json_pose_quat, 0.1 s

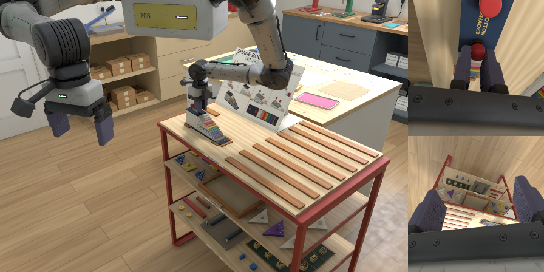R 594 57 439, 0 0 -100, 0 -100 0, 94. L -193 -1 119, 0 0 -100, -85 53 0, 17. Base. Camera 1046 479 757, -81 -31 -51, -34 94 -3
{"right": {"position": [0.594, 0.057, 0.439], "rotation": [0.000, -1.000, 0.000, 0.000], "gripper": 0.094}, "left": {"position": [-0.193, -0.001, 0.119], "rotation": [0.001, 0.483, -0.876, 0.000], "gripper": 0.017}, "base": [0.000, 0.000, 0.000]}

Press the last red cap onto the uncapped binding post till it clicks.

{"right": {"position": [0.594, 0.057, 0.438]}, "left": {"position": [-0.193, -0.001, 0.120], "gripper": 0.032}}
